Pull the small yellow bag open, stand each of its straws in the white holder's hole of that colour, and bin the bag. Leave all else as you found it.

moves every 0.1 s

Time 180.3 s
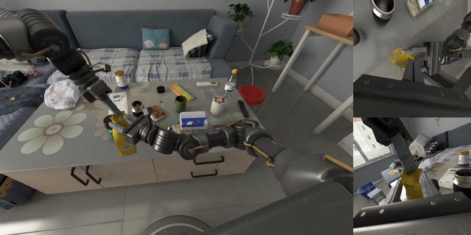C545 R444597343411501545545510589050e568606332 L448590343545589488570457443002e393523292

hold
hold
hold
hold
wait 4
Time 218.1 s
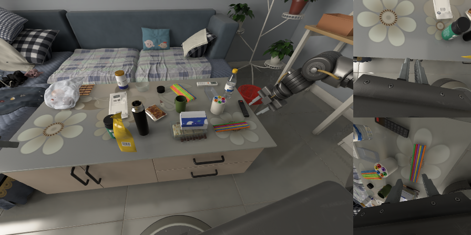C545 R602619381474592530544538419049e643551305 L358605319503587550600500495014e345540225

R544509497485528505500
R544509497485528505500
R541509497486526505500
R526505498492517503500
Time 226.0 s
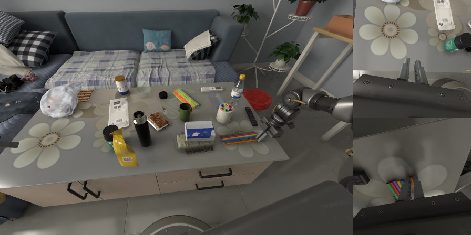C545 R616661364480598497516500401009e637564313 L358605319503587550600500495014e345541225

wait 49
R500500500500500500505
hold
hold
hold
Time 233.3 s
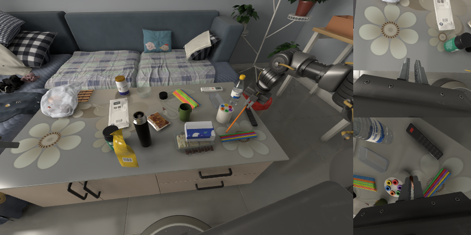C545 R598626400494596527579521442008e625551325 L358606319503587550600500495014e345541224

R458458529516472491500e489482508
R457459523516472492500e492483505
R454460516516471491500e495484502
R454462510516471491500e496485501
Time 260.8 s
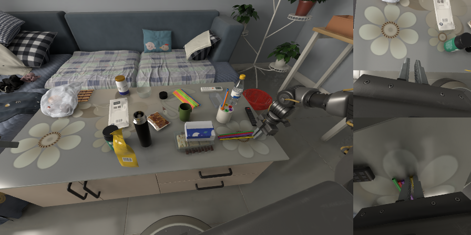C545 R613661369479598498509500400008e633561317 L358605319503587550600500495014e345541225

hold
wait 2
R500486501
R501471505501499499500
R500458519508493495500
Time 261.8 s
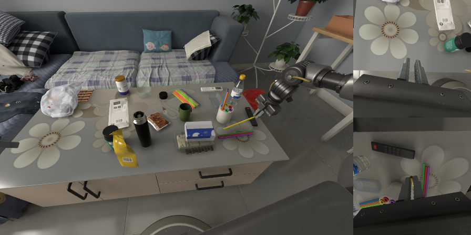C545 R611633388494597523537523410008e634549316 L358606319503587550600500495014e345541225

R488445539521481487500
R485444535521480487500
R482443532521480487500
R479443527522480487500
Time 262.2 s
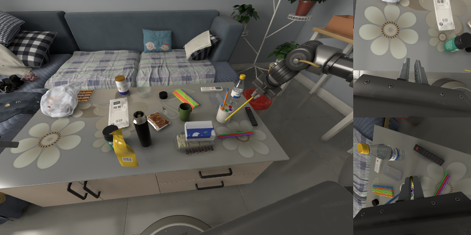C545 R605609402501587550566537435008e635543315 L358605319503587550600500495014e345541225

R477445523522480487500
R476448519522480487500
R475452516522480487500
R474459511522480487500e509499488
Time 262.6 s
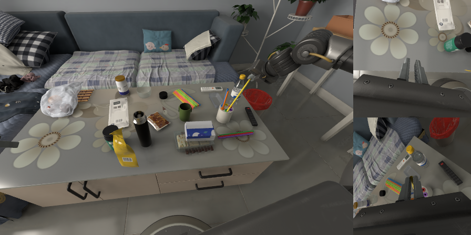C545 R595589409497567574587538469008e637541312 L358605319503587550600500495014e345541225

R473467505522480487500
R474473500522479486500
R475479497522479487500
R475484494522479487500
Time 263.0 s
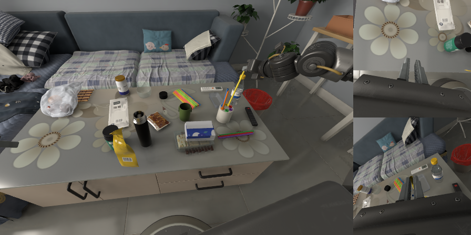C545 R584578409484543589597523506008e642544306 L358605319503587550600500495014e345541225

R477490493522479487500
R483498500521480488500
R490507508519482489500
R496518509513488493500
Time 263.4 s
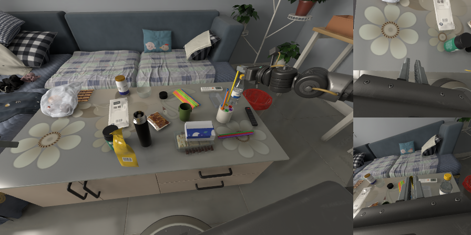C545 R577578410466523591594501534008e645550301 L358605319503587550600500495014e345541225

R500525505
R501519502
hold
R499501500
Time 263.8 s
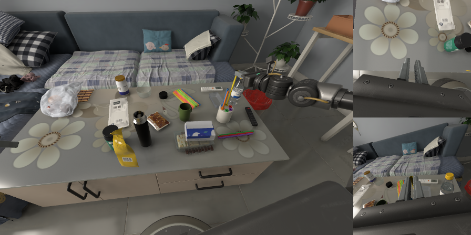C545 R578584411464521591593500537008e644553303 L358605319503587550600500495014e345541224

hold
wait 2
R501501501
R501501502
R501502502
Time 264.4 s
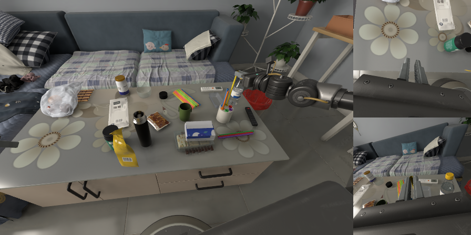C545 R578585411464521591593500537008e644553303 L358605319503587550600500495014e345541225

R501502501
R501505500
R500506499
R500507500
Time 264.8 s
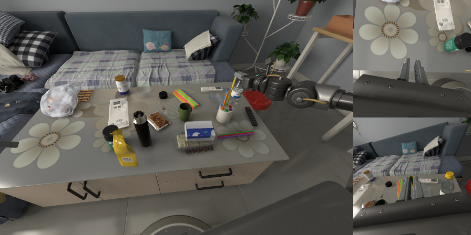C545 R578586412464521591593500537008e644553303 L358605319503587550600500495014e345541225

R500506500
hold
hold
hold
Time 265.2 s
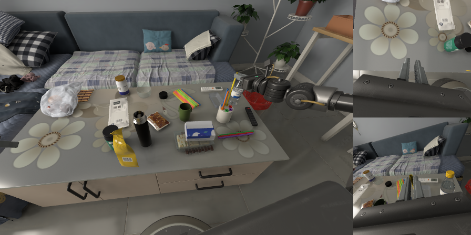C545 R578588412464521591593500537008e644553304 L358605319503587550600500495014e345541225

hold
R500498500
R500496500
R500495501500501500500
R499496502
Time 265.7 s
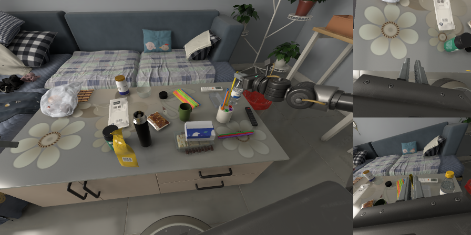C545 R578587412465521591593500536008e644553303 L358605319503587550600500495014e345541225

R499499502
R500501501
R500504500
R500506500
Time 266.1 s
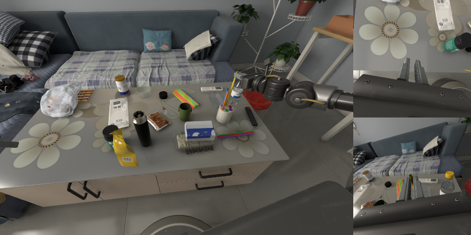C545 R578587412465521591593500536008e644553304 L358605319503587550600500495014e345541225

R500507500
R500506500
hold
hold
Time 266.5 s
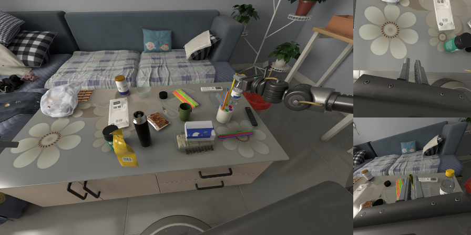C545 R578589412465521591593500536008e643554305 L358605319503587550600500495014e345541225

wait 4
R500500499
hold
hold
hold
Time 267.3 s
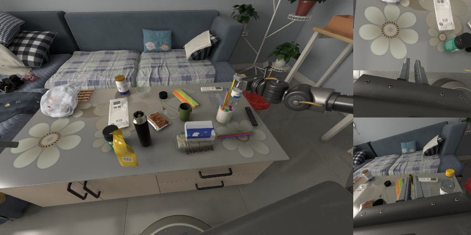C545 R578589412465521591593500536008e643554304 L358605319503587550600500495014e345541225

R500518500e497501505
R500537500e492507511
R500548501e489513515
R500545501e488514516
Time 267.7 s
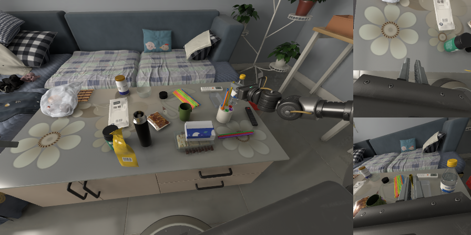C545 R578604412465521591593500536008e641556308 L358605319503587550600500495014e345541224

R500529499
hold
hold
R500500500
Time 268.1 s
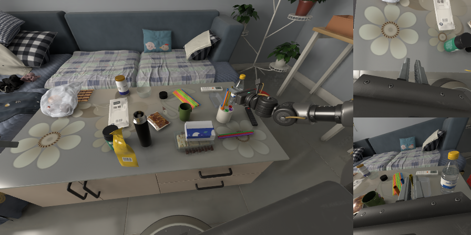C545 R578608412465521591593500536008e639559311 L358605319503587550600500495014e345541225

hold
R500500500500499500505
hold
hold
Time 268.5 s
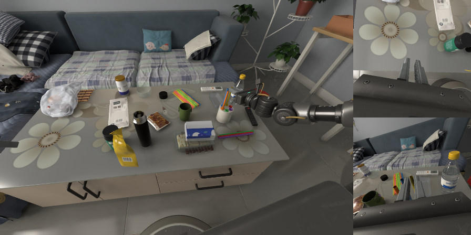C545 R578609412464521591593500537013e639559311 L358605319503587550600500495014e345541225

hold
hold
hold
R504496492499501500500
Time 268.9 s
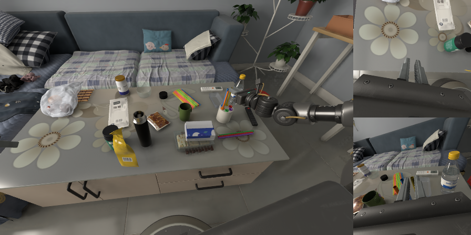C545 R578608412464521591593500537013e639559311 L358605319503587550600500495014e345541225

R511491478
R517493473494506504500
R520504479485513509500
R520516488479519512500
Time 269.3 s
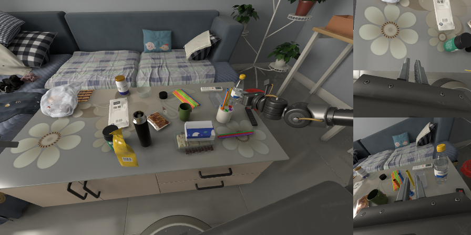C545 R585608403474531591596512524013e645557302 L358605319503587550600500495014e345541225

R521522491477521513500
R521525490476521513500
R522525490476521513500
R523527489476521513500
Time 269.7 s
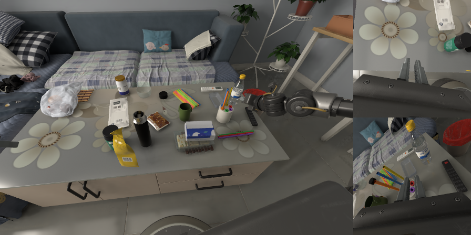C545 R593618399491557582594532488013e645554302 L358605319503587550600500495014e345541225

R526530487475522513500
R527531485475521513500
R528533484475521513500e491492515
R526532484476521513500e490493515
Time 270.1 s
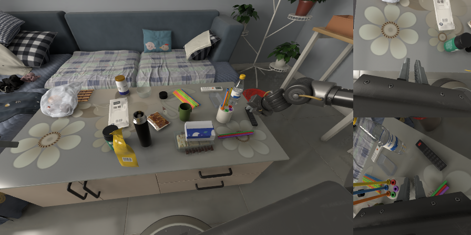C545 R604631393499580559578538450013e642552306 L358605319503587550600500495014e345541225

R526531484476522513500e489496514
R525531483476521513500e490502515
R525531483476521513500
R521527485476521513500
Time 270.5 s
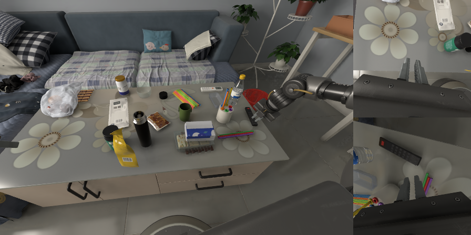C545 R615644386496595530551528419013e638552312 L358605319503587550600500495014e345541225

R516521487476521513500
R511515489476521513500
R508512489476521513500
R505508493481516510500
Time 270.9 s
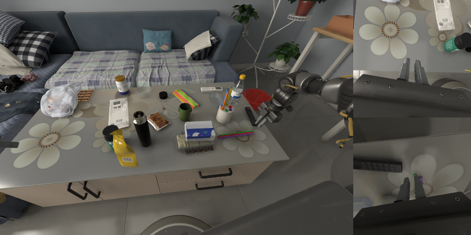C545 R619650382482598500521504402013e628556323 L358605319503587550600500495014e345541225

R502503497491508505500
hold
hold
hold
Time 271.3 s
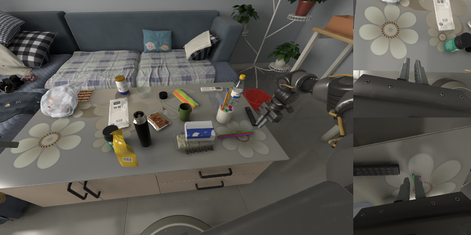C545 R619650381480598496517500401013e623557327 L358605319503587550600500495014e345541225

hold
hold
R500513499
R500525498
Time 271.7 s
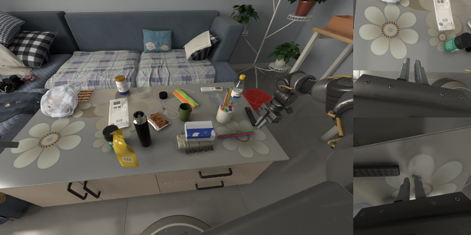C545 R619654381480598496517500401013e623558327 L358605319503586550600500495014e345541225

R500528498
R499520499
R495510499
R492503499
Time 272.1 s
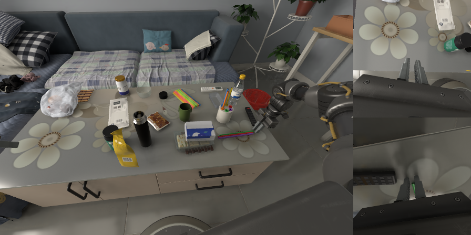C545 R618661380480598496517500402013e621563328 L358605319503587550600500495014e345541225

R494500499
R497499500
R499500504500499500500
R498500509500498500500
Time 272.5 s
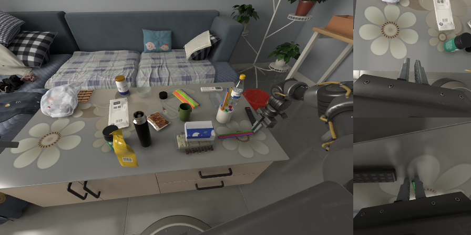C545 R616661381480598496518500402013e621563328 L358605319503587550600500495014e345541225

R498500510500498500500
R499499509500498500500
R499500505
R498500501
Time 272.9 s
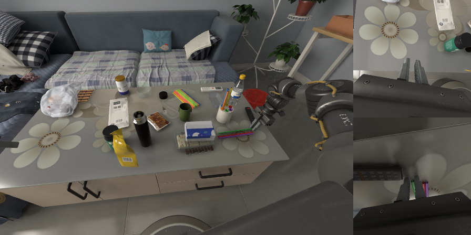C545 R616661384480598496520500402013e616565332 L358605319503587550600500495014e345541225

R494500499
R492499498
R491500498
R493500498
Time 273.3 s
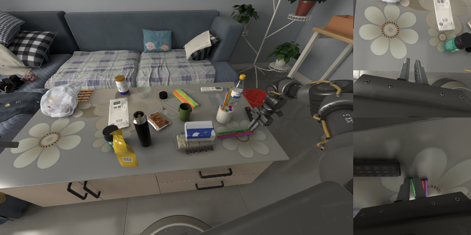C545 R613661384480598496520500402013e617564331 L358605319503587550600500495014e345541225

hold
hold
R500500500
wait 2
R500500501500502500500
R500500501500504500500
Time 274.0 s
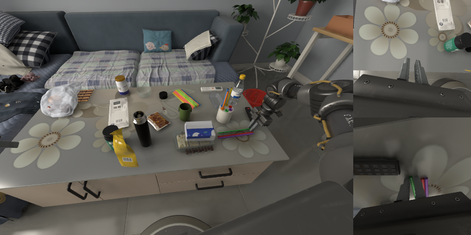C545 R612661384480598496519500402013e617564331 L358605319503587550600500495014e345541225

R500500501500504500500
hold
hold
R500500500500500500496
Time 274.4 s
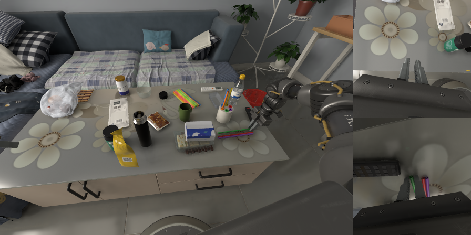C545 R612661384480598497516500401013e618564330 L358605319503587550600500495014e345541225

hold
hold
hold
hold
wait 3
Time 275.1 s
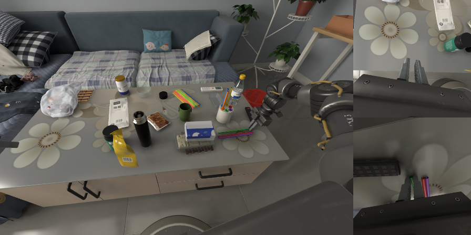C545 R612661384480598497516500401008e618564331 L358605319503587550600500495014e345541225

R500486500
R500471503502499499500
R499457516508493496500
R497452528515486491500e511467493
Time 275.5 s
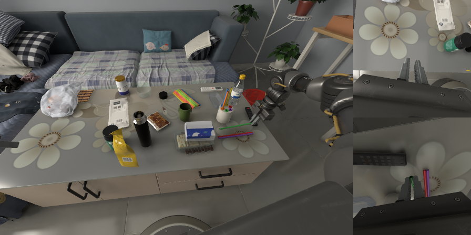C545 R612648388484599503522507403008e621558329 L358605319503587550600500495014e345541225

R494448534520482488500
R491445533522480488500
R488443531522480488500
R485443528522481488500
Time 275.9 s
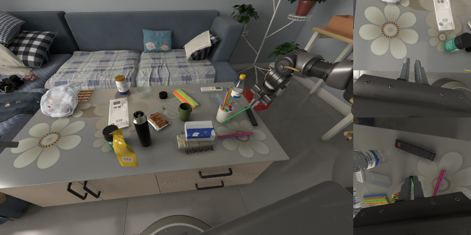C545 R608626401496595530551528418008e626546324 L358605319503587550600500495014e345541225

R482443524522481487500
R480443519522481487500
R478443515522480488500e512485485
R476444511522480488500
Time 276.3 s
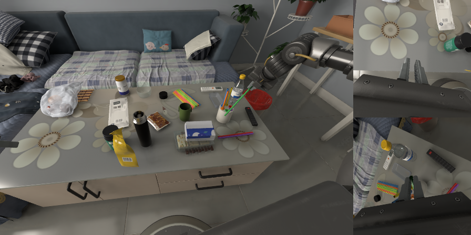C545 R599602409500582558576538447008e631539318 L358605319503587550600500495014e345541225

R475449506521481488500
R475454502522481488500
R475462497522480488500
R474468492522480488500
